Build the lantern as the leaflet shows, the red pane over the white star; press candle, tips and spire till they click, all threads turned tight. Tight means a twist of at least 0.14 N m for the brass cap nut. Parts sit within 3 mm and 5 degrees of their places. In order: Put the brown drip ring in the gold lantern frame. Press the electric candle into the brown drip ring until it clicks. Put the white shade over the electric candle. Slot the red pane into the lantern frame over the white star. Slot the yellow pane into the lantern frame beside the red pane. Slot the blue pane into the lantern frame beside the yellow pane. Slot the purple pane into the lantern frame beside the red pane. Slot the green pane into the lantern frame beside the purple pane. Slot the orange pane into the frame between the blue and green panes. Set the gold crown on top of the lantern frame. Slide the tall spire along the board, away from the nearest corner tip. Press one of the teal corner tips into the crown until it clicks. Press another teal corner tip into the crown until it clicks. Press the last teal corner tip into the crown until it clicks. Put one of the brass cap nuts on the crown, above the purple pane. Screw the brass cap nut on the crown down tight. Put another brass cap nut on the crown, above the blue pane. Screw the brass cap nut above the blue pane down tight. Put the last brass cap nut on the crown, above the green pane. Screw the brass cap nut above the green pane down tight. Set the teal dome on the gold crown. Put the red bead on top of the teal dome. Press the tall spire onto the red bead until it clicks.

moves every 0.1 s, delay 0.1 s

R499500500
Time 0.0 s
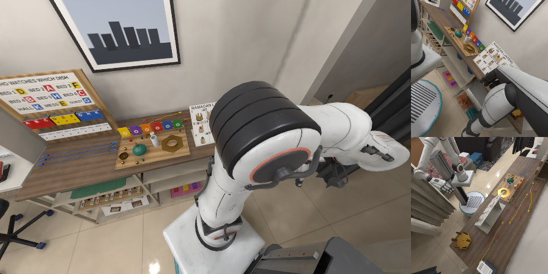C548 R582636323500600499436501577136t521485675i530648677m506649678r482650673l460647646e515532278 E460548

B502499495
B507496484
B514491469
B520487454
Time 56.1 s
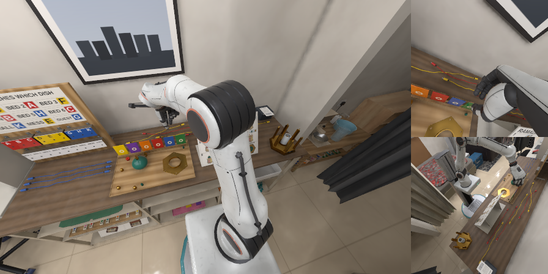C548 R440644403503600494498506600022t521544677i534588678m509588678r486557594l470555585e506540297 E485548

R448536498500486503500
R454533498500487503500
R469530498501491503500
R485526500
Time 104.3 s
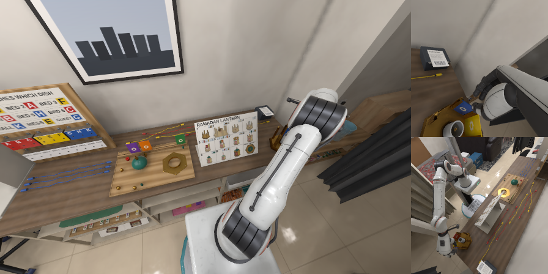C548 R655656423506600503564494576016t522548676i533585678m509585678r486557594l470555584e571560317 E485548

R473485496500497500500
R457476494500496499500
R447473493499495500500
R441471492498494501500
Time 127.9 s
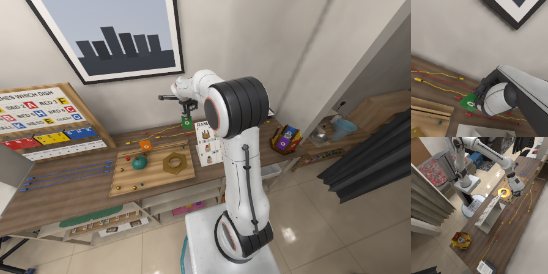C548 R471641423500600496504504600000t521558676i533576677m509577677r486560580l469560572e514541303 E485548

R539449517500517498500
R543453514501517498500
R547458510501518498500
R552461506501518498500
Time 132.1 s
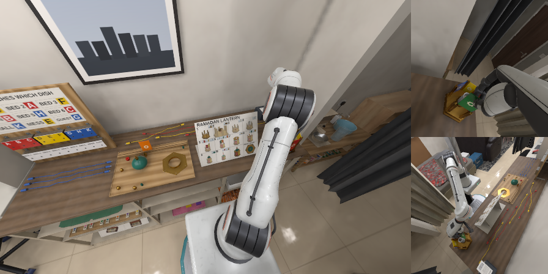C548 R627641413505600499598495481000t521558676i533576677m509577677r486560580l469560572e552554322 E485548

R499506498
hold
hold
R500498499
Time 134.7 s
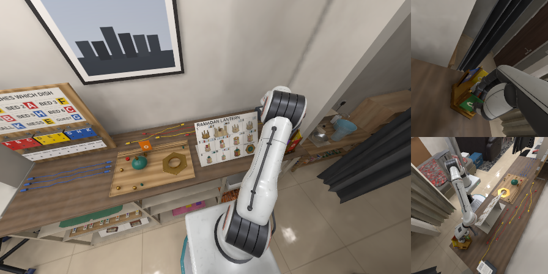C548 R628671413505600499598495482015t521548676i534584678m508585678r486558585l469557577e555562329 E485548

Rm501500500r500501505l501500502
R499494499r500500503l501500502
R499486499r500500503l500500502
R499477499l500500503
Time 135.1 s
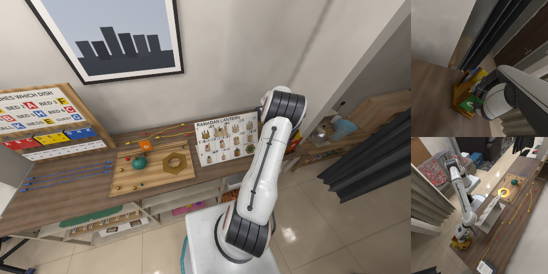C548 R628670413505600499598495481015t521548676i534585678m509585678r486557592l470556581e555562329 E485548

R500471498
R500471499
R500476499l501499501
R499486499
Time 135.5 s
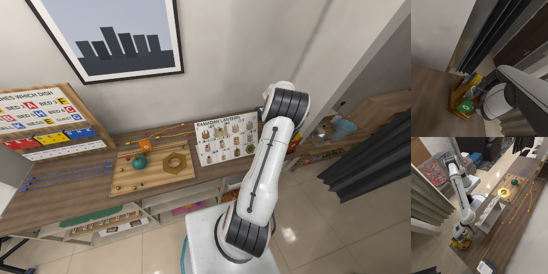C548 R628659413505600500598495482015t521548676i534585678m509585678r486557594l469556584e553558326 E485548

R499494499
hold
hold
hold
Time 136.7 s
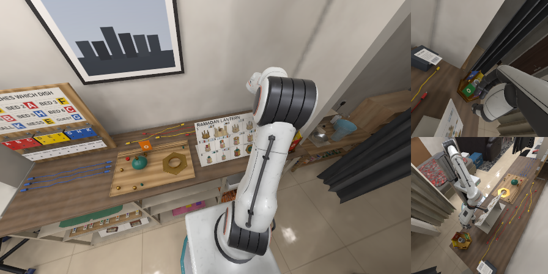C548 R594640411505600500599495511022t521545676i534588678m509589678r486557594l470555585e539543309 E485548

R441471494498486502500
R440470495498485502500
R440470495499485502500
R440471495499485502500
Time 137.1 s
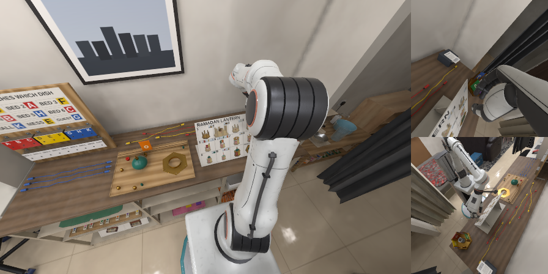C548 R568627409505600500595495532022t521545676i534588678m509589678r486557594l470555585e531537296 E485548

R439470495498485502500
R441471495498485502500
R440470495499485503500
R440473495499485503500
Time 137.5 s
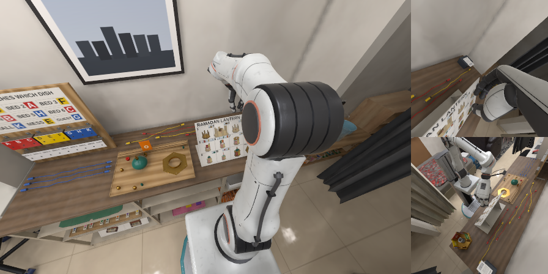C548 R542615407504600499585497553022t521545676i534588678m509589678r486557594l470555585e527534286 E485548

R438477496498484502500
R436483495498484502500
R435493495499485502500
R435502495499485503500
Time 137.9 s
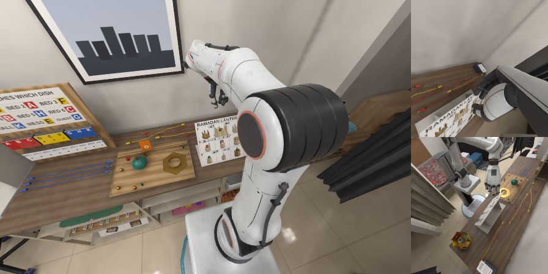C548 R515606405504600499571498571022t521545676i534588678m509589678r486557594l470555585e525533282 E485548

R435514495498484503500
R438522495499485502500
R440527496499485502500
R442529496499485503500
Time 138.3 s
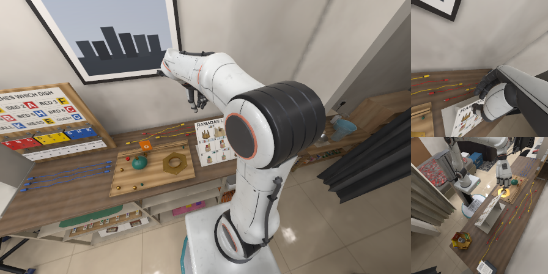C548 R487613404503600497553500585022t521545676i534588678m509589678r486557594l470555585e521534284 E485548

R443530495499485503500
R441531495500485503500
R442531496500485502500
R441531496499485502500
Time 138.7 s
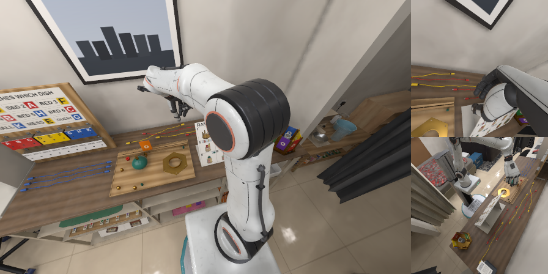C548 R462626402503600497533502594022t521545676i534588678m509589678r486557594l470555585e514536289 E485548

R441531495499485503500
R442530495500485503500
R442531495500485503500
R442530496500485503500
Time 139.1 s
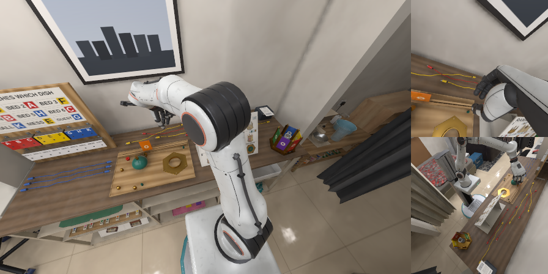C548 R436640400503600495510504599022t521545676i534588678m509589678r486557594l470555585e504541296 E485548

R443530496500485503500
R443530496500485503500
R443531496500485502500
R449529497500487502500
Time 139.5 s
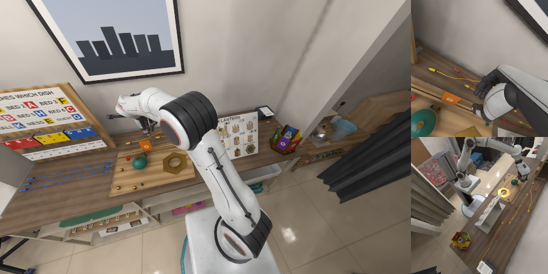C548 R410654398503600494487506599022t521545676i534588678m509589678r486557594l470555585e491549303 E485548

R465528498500491503500
R483525499500496503500
R495514500
hold
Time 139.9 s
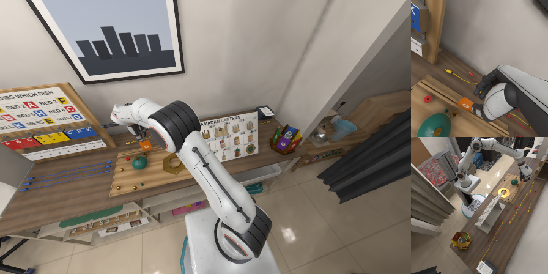C548 R397665397503600494476507597022t521545676i534588678m509589678r486557594l470555585e482558308 E485548

hold
R502499500
R502501500
R502510500501499500500
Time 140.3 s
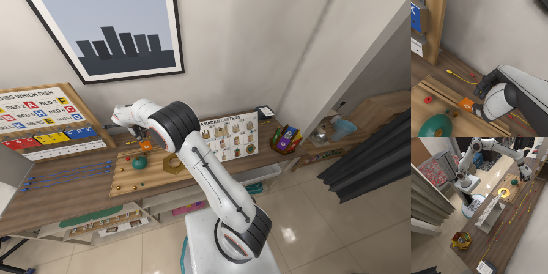C548 R397666397501600494476506597022t521545676i534588678m509589678r486557594l470555585e482559309 E485548

R503520500t500503500i500498500m500497500
R503524499t500505500i500496500m500495500
R503520499t500505500i500496500m500495500
R502511499t500504500i500496500m500495500
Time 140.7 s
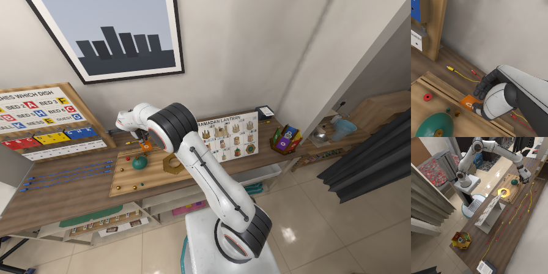C548 R398674398502600495475506597015t521549676i534586678m509585678r486557594l470555585e480561310 E485548

R501503499t500504500i500496500m500495500
Rt500504500i500496500m500495500
Rt500504500i500496500m500495500
Rt500504500i500495500m500495500
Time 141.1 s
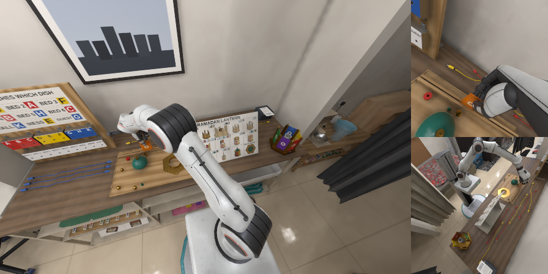C548 R398676397502600495476505597005t521554677i534581678m509579678r486557594l470555585e479562311 E485548

Rt500504500i500495500m500495500
Rt500499500i500495500m499500500
Rt500505498i499499499m499497498
Rt501516494i498496497m499493496r500501496l500501497
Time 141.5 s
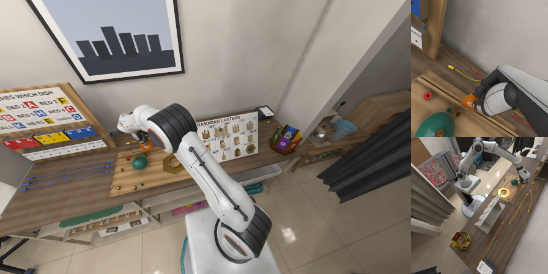C548 R398676397502600495476505597001t521554677i534576678m509576678r486557594l470555585e479562310 E485548

Rt503525491i498492496m499489494r500500496l501500496
R502498500t503525491i498490496m499488494r500500496l501501496
R503498500t503523491r500500496l501501496
Rr500500496
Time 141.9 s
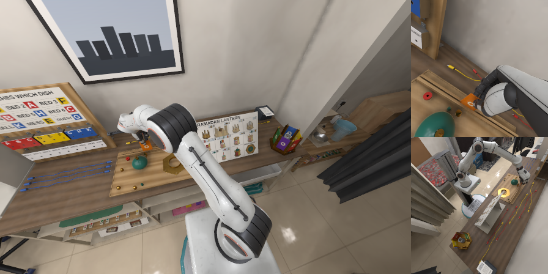C548 R398676398502600495475505597000t521557676i533576677m508576678r486557589l470556580e479562311 E485548

Rr500501496l500501497
Rr500501496l500501497
hold
R502491500r499501496l500501497
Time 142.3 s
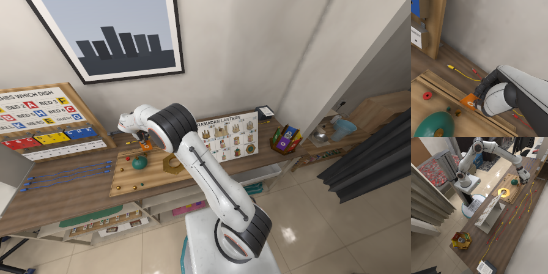C548 R398676398502600495475505597000t521557676i533576677m508576678r487558584l470558576e480561310 E485548

R502479501
R511468504
R527463509500499501500r500502498l500501498
R541461513
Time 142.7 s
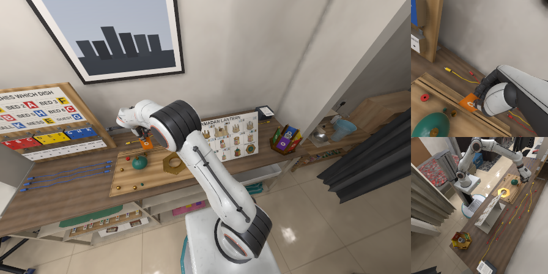C548 R401667399502600495475505597000t521557676i533576677m508576678r486559581l469559573e483558309 E485548

R548461515
R550462516500500500500
R550462516
R550462516500499499500
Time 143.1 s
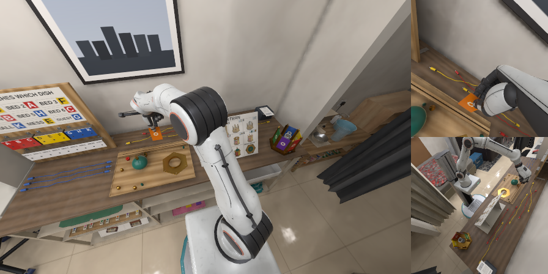C548 R421650406500600496475504597000t521557676i533576677m508576678r486560580l469560572e496548305 E485548

R551462516
R551464515500499500500
R554464515
R554466515501500500500
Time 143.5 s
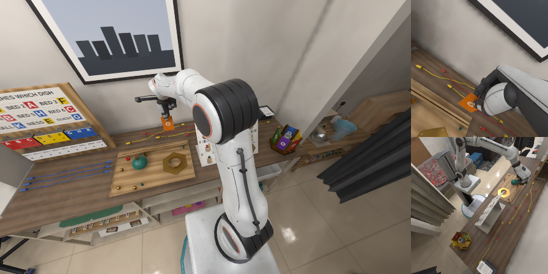C548 R443635413500600497473503596000t521557676i533576677m508576678r486560580l469560572e508541300 E485548

R555468515
R556471513500499499500t502522491r499501499
R558472513
R559474511
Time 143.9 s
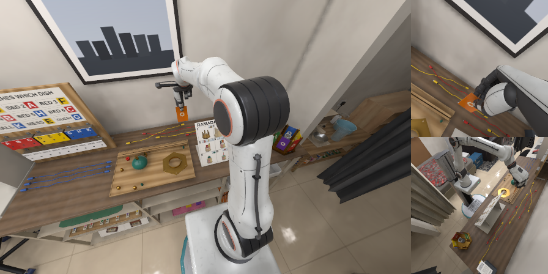C548 R468621419500600498472502596000t521557676i533576677m508576678r486561579l469560572e518537296 E485548

R559476511501500500500
R561477510
R562481509
R561484509500499499500
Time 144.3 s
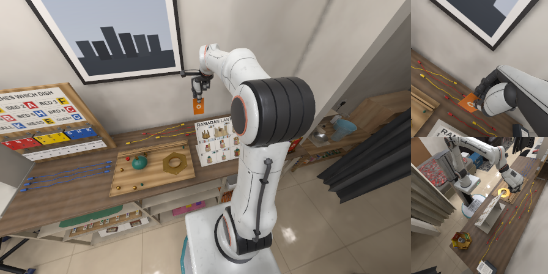C548 R493611424499600499472501596000t521557676i533576677m508575678r485561579l469560572e524536293 E485548

R562485508501499499500
R563486507
R563487507501500500500
R563488507
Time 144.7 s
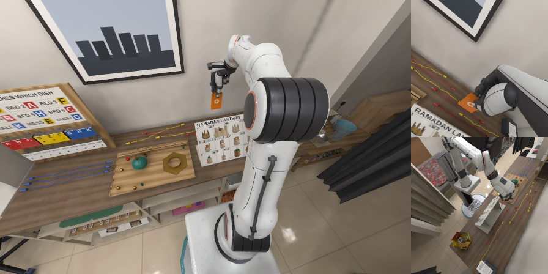C548 R521605428500600500470500596000t521557676i533576677m508575678r485561579l469560572e530536294 E485548

R562489507
R562488507501499499500
R563488507
R564487507
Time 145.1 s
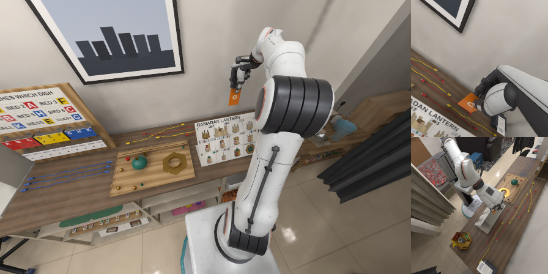C548 R548600431499600501469499595000t521557676i533576677m508575678r485561579l469560572e537538299 E485548

R562488506500500500500
R563489506501500500500t501522492r500501500
R563492506501500500500
R564497504
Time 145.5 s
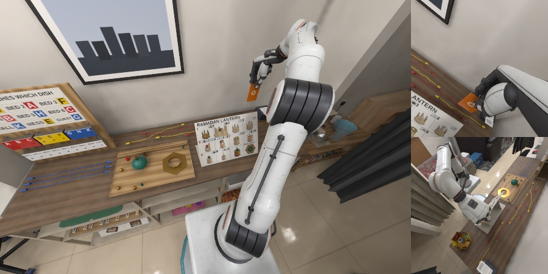C548 R576595434499600502469498595000t521557676i533576677m508575678r486561579l469560572e547544309 E485548

R562505502501499500500
R560514499
R558523495
R554532492501500500500
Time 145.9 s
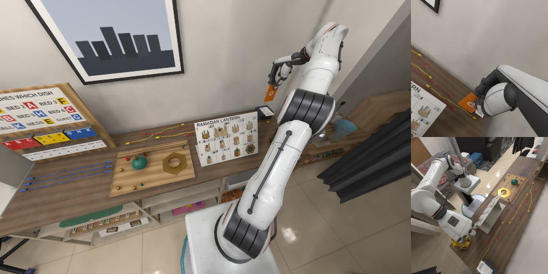C548 R603599435498600503468497595000t521557676i533576677m508575678r486561579l469560572e562556318 E485548

R549539491
R545542489
R543545488501499499500
R539544488
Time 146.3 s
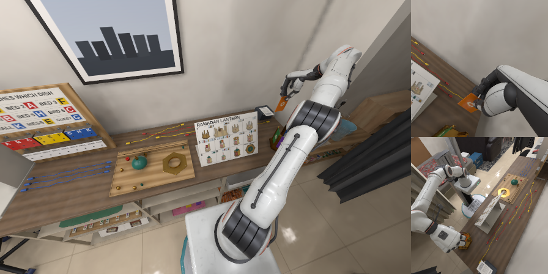C548 R624617431498600503467496594000t521557676i533576677m508575678r486561579l469560572e574566321 E485548

R536542488
R527537490
R513529495501500500500
R504518498
